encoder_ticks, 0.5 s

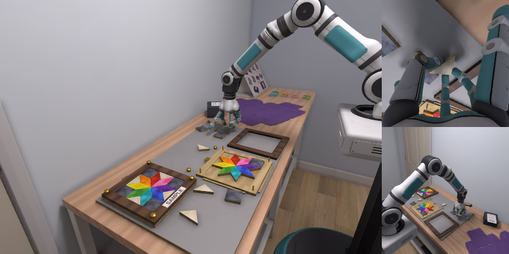R joints 12 43 93 0 43 -170, 628 -115 51, 0 0 -100, -93 37 0, 28, tips 0 -22 146, 110 -35 132, 13 18 147, -13 18 146, -107 -35 135. Torso joints 693. Base. Camera 296 937 520, 43 -81 -40, -89 -46 -3
2180,2541,3109,2051,2541,113,28,0,-22,146,110,-35,132,13,18,147,-13,18,146,-107,-35,135,693,0,0,2048

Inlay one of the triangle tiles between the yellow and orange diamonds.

2068,2468,3171,2048,2550,178,26,0,-21,146,109,-35,132,12,17,146,-13,17,146,-110,-36,132,693,0,0,2048
